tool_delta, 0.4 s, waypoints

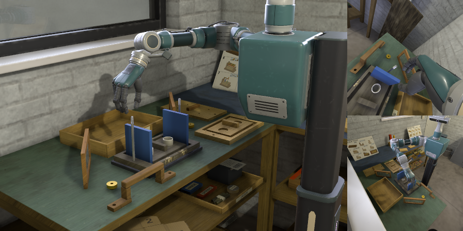R -145 431 1326, -1 100 0, -63 -1 -78, 39, tips 15 20 124, 24 73 125, 6 74 125, -10 40 66, -22 39 59. Base. Camera 1486, 0 33 94, 100 1 0

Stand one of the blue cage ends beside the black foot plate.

R501503507499500500499t500500500r500500500l501500500 B500500500
